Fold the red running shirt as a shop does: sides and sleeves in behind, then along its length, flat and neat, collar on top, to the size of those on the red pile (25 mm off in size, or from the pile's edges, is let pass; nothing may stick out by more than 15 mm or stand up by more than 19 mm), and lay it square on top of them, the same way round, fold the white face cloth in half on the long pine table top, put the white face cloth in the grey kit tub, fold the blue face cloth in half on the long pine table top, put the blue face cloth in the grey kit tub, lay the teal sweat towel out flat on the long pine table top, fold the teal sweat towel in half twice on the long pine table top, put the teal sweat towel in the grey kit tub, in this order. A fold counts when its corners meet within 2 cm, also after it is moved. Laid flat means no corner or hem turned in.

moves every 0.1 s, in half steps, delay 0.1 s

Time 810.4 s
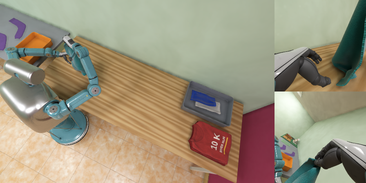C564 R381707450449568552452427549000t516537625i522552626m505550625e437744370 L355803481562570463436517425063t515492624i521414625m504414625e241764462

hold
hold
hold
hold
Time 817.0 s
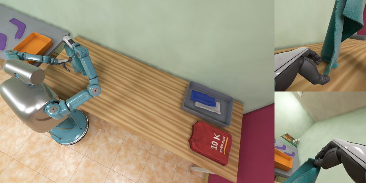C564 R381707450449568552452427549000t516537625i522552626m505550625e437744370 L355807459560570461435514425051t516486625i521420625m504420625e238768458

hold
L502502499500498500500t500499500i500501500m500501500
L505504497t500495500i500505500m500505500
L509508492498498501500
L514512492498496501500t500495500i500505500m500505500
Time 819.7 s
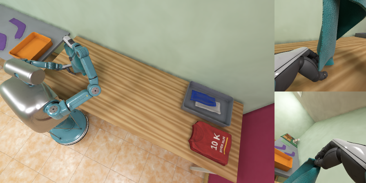C564 R381707450449568552452427549000t516537625i522552626m505550625e437744370 L364815453562571467444511418023t516473624i521435625m504435626e248789454

Lt499496500i500505500m500505500
Lt499496500i500505500m500506500
Lt500496500i500505500m500506500
Lt500496500i500505500m500506500
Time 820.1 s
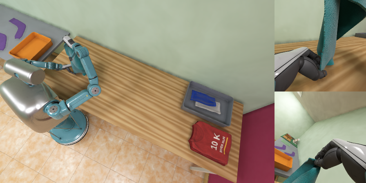C564 R381707450449568552452427549000t516537625i522552626m505550625e437744370 L364815453562571467444511418012t515469624i521441626m504442626e248789454

Lt500496500i500506500m500506500
Lt500496500i500506500m500506500
Lt500495500i500506499m500506499
Lt500494500i500506498m500505499
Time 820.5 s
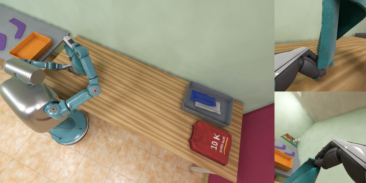C564 R381707450449568552452427549000t516537625i522552626m505550625e437744370 L364815453562571467444511418003t515465624i521446626m504448626e248789454

Lt500496499i500504499m500503499
Lt501484495i499511496m500507496
Lt503474489i497518492m501512493
Lt504467486i497521490m501513493
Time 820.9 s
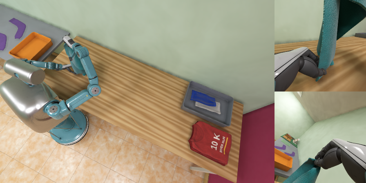C564 R381707450449568552452427549000t516537625i522552626m505550625e437744370 L364815453562571467444511418001t515466625i522450626m504450627e248789454

hold
Lt502468486
hold
hold
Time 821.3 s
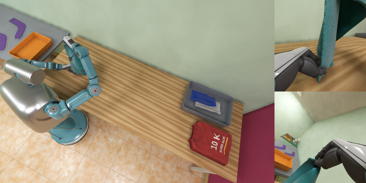C564 R381707450449568552452427549000t516537625i522552626m505550625e437744370 L364815453562571467444511418000t517465625i521451625m508451626e248789454

hold
hold
hold
hold
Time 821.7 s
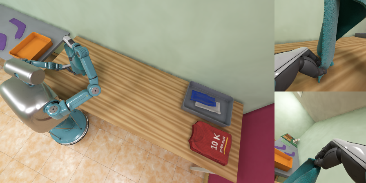C564 R381707450449568552452427549000t516537625i522552626m505550625e437744370 L364815453562571467444511418000t517465625i521451625m508451627e248789454

hold
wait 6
R503500501 L501500502
R504498500500502500500 L499498503500498500500
R510496497 L499494505503498501500
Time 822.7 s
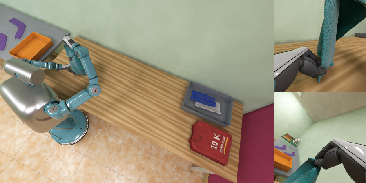C564 R381707450449568552452427549000t516537625i522552626m505550625e437744370 L364815453562571467444510418000t517465625i521451625m508451627e248789454

R514496496500504500500 L498492508
R519496496500506500500 L498488513505498501500
R520494495500508500500 L498486515508498502500
R525492494500508500500 L499480517508498502500
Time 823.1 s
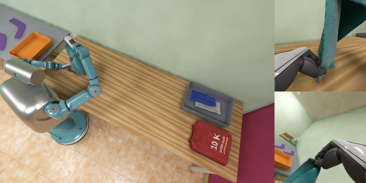C564 R384706449450568553454427550000t516537625i522552626m505550625e438744368 L364814455562572469445512417000t517465625i521451625m508451627e248788454

R529494494502510499500 L498478520508498502500
R535494493502512499500 L497474523511496503500
R539494491500514500500 L497472525514496503500
R542494488500514500500 L496468528514496503500
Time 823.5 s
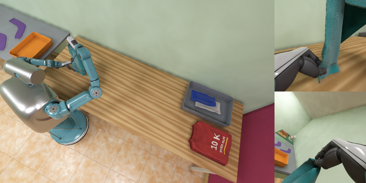C564 R389705449454568557457427553000t515537625i522552626m505550625e440743365 L364810458562574474446516417000t517465625i521451625m508451627e248786456

R545494489500516500500 L496464533514496503500
R548496490500516500500 L496460533516496504500
R548498490500518500500 L498458532516496504500
R549500489500518500500 L498456532516494504500
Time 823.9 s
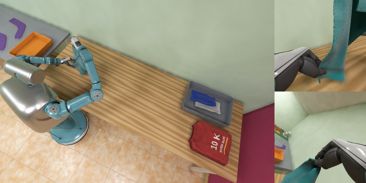C564 R400704446461568562464427558000t515537625i522552626m505550625e444743359 L363802466560579485449524418000t517465625i521450625m508451627e249782459

R548500490500518500500 L498456532516494504500
R547502488500518500500 L500456531516496504500
R545504489500518500500 L500456531516496504500e513480518
R546506491500518500500e513498467 L502456529516494504500e516482518
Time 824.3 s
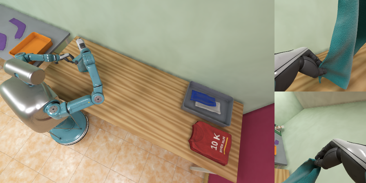C564 R410704444470568567472427562000t515537625i522552626m505550625e447743353 L362793473558581497450532419000t517465625i521450625m508451627e251779462

R544508492500518500500 L502456529516494504500
R543506490502518499500 L502454527516496504500
R540508490500518500500 L502454527516496504500
R540510490500518500500 L504454526516494504500
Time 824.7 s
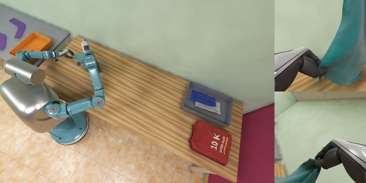C564 R420705442479568570480426565000t515537625i522552626m505550625e449743347 L362783480555583509452540422000t517465625i521450625m508451627e254776466

R540512490500518500500 L503454524518494506500
R539514491500518500500 L505454523518496506500
R537516492500518500500 L505454523516496504500
R537516492500518500500 L506454522516494504500
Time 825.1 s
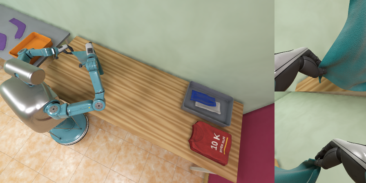C564 R429708440488568573489426567000t515537625i522552626m505550625e450745341 L363774485551583521453548425000t517465625i521450625m508451627e259774469

R537516492500518500500 L505454520516494504500
R534518491500518500500 L507454519516496504500
R533520492500518500500 L507454519516496504500
R533520492500518500500 L508454516516494504500
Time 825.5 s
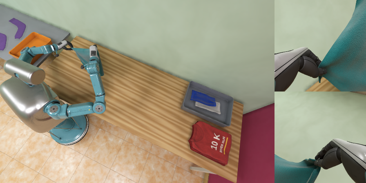C564 R436711439496568574497426568000t515537625i522552626m505550625e451747336 L364765490548582531454554429000t517465625i521450625m508450627e265772472

R533522492500518500500 L508454516516494504500
R530524491499518498500 L509454515518496503500
R528524492499518498500 L508454514516496504500
R528526492500518500500 L510454513516496504500e528476511
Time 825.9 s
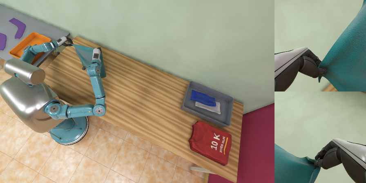C564 R443715437506568574506426567000t515537625i522552626m505551625e452749332 L365755494545579542455560434000t517465625i521450625m508450627e272769475

R527528491500518500500 L512454512516494504500e528474511
R524528493502518499500 L511456510516494504500
R522528494502516499500 L511458507516496504500
R519528493500516500500 L510462505515496505500
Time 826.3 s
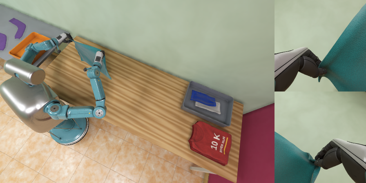C564 R450722435517567572515426566000t515537625i522551626m505551625e452752329 L368744497540574554455567441000t517465625i521450625m508450627e278764477

R517526494500514500500 L510466505514496503500
R513522494500512500500 L509470504511496503500
R511520495500512500500 L508474502510498501500
R510518497500510500500 L505478501508498502500
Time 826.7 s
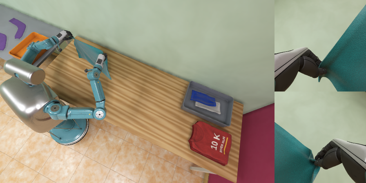C564 R454727434523567570521426564000t515537625i522551626m505551625e452755327 L369738498537570561455571446000t517465625i521450625m508450627e284761478

R507516496500508500500e499502491 L505480501508498502500
R507514496500506500500 L504484500505498501500
R505510497499504498500m500496498 L503488498505500501500
R502508499497504499500 L503494501
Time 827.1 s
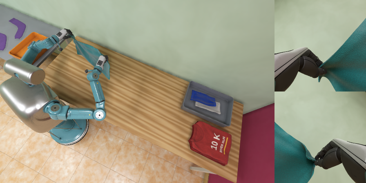C564 R456730433528567569526426562000t514538625i522552626m505545622e452756325 L371733499534567566455573449000t517465625i521450625m508450627e286758478

R500504500 L503496501503500501500
R500502500
hold
hold
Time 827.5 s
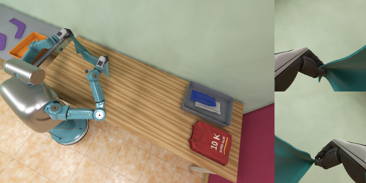C564 R456732433530567568527426562000t514538625i522552626m505544622e452757325 L371731499534565568454574451000t517465625i521450625m508450627e287758478

hold
hold
hold
hold
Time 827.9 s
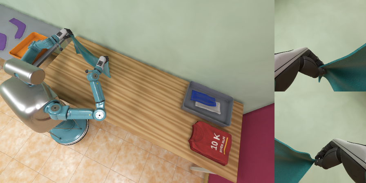C564 R456732433530567568527426562000t514538625i522552626m505544622e452757325 L371731499534565568454574451000t517465625i521450625m508450627e287758478

hold
hold
hold
hold
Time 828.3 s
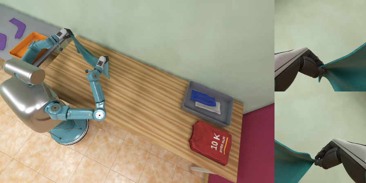C564 R456732433530567568527426562000t514538625i522552626m505544622e452757325 L371731499534565568454574451000t517465625i521450625m508450627e287758478

hold
hold
hold
hold
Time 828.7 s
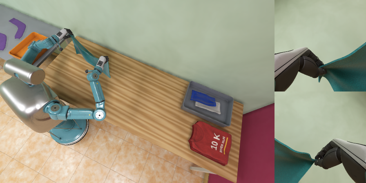C564 R456732433530567568527426562000t514538625i522552626m505544622e452757325 L371731499534565568454574451000t517465625i521450625m508450627e287758478

hold
hold
hold
hold
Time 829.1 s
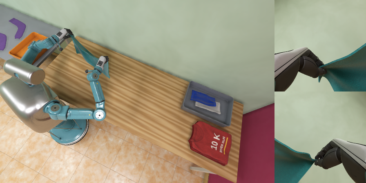C564 R456732433530567568527426562000t514538625i522552626m505544622e452757325 L371731499534565568454574451000t517465625i521450625m508450627e287758478

hold
hold
B496500502
B487500509
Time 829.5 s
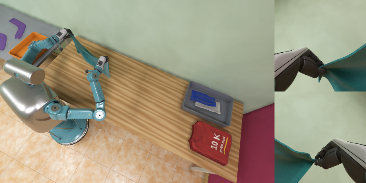C564 R456732433530567568527426562000t514538625i522552626m505544622e452757325 L371731499534565568454574451000t517465625i521450625m508450627e287758478

B474500517
B462500525
R495496496 B451500532
B444499537
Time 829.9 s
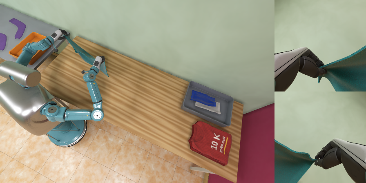C564 R449732432527568568525426563000t514538625i522552626m505544622e446757324 L361732495531566569456574449000t517465625i521450625m508450627e274758469

B439499540
B437499541
B438499541
B442499539
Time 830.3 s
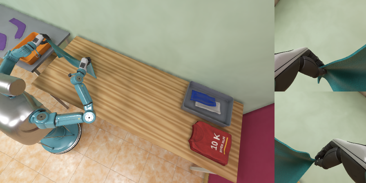C564 R418732426518567572516426565000t514538625i522552626m505544622e431757319 L323731477522565572463574444000t517465625i521450625m508450627e243758443

R503500501501500502500 B449499534
B458500528
B468500521
B480500513
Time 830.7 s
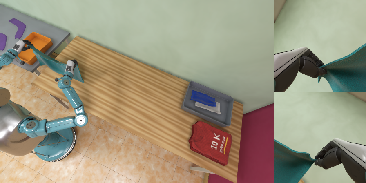C564 R394731418510567573510426566000t514538625i522552626m505544622e419757314 L295731459515565574469574441000t517465625i521450625m508450627e219758417

R501502502
hold
hold
R500500500
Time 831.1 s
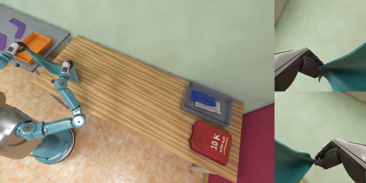C564 R389732417508567574508426567000t514538625i522552626m505544622e416757313 L289731455513565575470574440000t517465625i521450625m508450627e214758411

hold
hold
hold
hold
